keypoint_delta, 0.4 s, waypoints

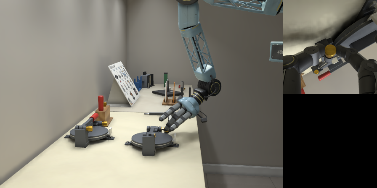R 119 400 1404, -70 64 -32, -9 -52 -85, 16, tips 0 -20 175, 30 94 177, 0 19 177, -30 95 176. Camera 1345, 0 17 99, 100 0 0

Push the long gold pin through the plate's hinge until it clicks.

R481500502498493489501508514t500531484i500500500m500452471r500500500
